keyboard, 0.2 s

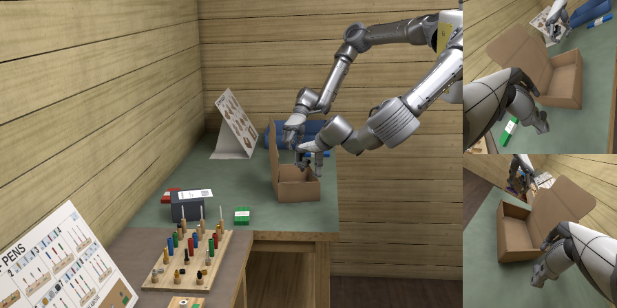R 221 601 2123, -11 99 -11, -58 -15 -80, 22, tips 15 24 122, 17 77 124, 7 47 80, -11 44 71. L 234 598 1807, -12 98 13, 62 17 -76, 22, tips 15 -24 122, 17 -77 124, 6 -47 80, -11 -44 71. Base. Camera 720, -1 27 96, 100 5 0

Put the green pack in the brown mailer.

R> d8 r16 w22 i1 e14 l2 L> d10 r17 s21 k1 q14 l3
